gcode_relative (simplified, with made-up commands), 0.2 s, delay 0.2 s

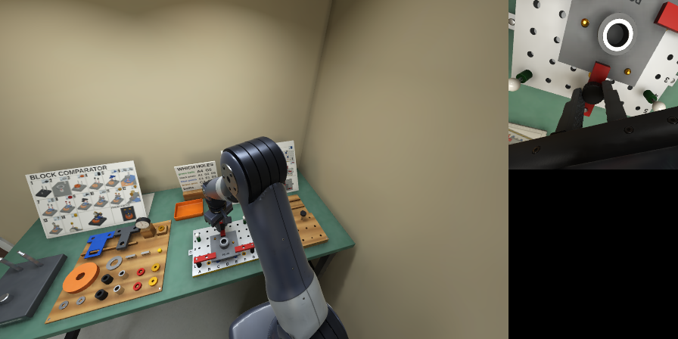R 476 158 62, 0 0 -100, -60 80 0, 27. Base. Camera 25 132 706, 76 -20 -61, -25 -97 0

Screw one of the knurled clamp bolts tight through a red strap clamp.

G91 G1 X0.4 Y-0.1 Z0.6 A0.1 B-0.1 C-0.2 S36.6
